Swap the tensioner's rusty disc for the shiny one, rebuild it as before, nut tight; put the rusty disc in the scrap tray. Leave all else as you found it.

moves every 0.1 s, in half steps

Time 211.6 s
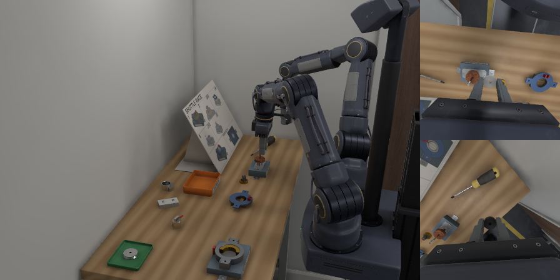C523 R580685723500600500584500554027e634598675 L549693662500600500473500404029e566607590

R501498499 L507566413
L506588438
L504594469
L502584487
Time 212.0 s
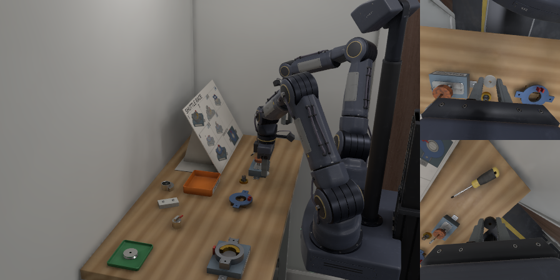C523 R580685723500600500584500554027e634598675 L551709649500600500473500404029e565606587

L500562494
L500536497
L500522497500500500515
L501510499
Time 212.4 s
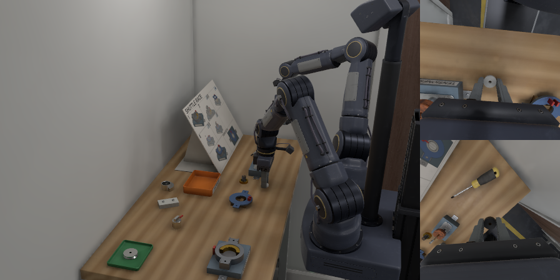C523 R580685724500600500584500554027e634598675 L550719649500600500473500404029e563609591

hold
hold
hold
hold
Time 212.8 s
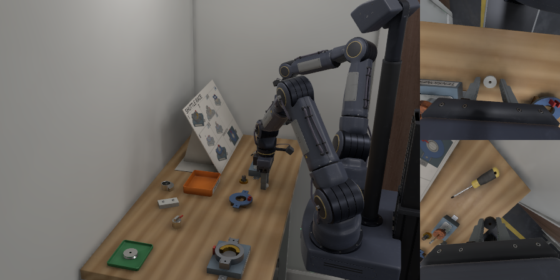C523 R580686724500600500584500554027e634598675 L550720649500600500473500404044e563609591

hold
hold
L500482497
L501460499
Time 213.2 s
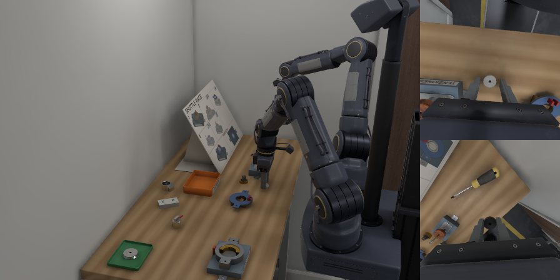C523 R580686724500600500584500554027e634598675 L550718649500600500473500404044e563609591

L501432501
L501412507500500500512
L499404528
L498408551
